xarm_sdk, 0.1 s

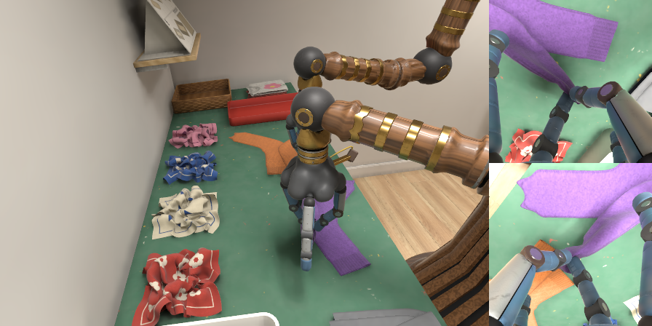R 561 -197 119, 0 1 -100, 100 4 0, 0, tips 0 -11 177, 116 0 177, 1 6 180, -116 0 177. L 626 99 118, 0 0 -100, -94 34 0, 0, tips 0 12 177, 115 0 177, 1 -5 180, -116 0 177. Base. Camera 768 649 644, -1 -85 -52, -99 7 -10
right.set_servo_cartesian([561.0, -196.7, 118.7, 179.8, -0.3, 92.4])
right.set_gripper_position(0)
right.move_thumb(0.0, -11.2, 177.5)
right.move_index(116.0, 0.0, 177.1)
right.move_middle(0.8, 6.0, 179.6)
right.move_ring(-116.0, 0.0, 177.1)
left.set_servo_cartesian([626.4, 98.5, 118.1, -180.0, 0.1, -110.2])
left.set_gripper_position(0)
left.move_thumb(0.0, 11.9, 176.8)
left.move_index(115.0, 0.0, 177.1)
left.move_middle(1.3, -5.1, 180.3)
left.move_ring(-115.8, 0.2, 177.4)
base.move(0.0, 0.0, 0.0)

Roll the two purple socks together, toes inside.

right.set_servo_cartesian([549.4, -194.0, 113.2, 180.0, 0.3, 92.7])
right.set_gripper_position(2)
right.move_thumb(0.0, 15.5, 158.1)
right.move_index(115.6, 0.0, 177.3)
right.move_middle(0.2, -36.4, 142.9)
right.move_ring(-115.6, 0.0, 177.3)
left.set_servo_cartesian([614.5, 101.1, 112.5, -180.0, 0.1, -110.9])
left.move_thumb(0.0, -13.3, 158.8)
left.move_index(115.4, 0.0, 177.6)
left.move_middle(-0.4, 38.4, 143.1)
left.move_ring(-115.7, 0.2, 177.4)
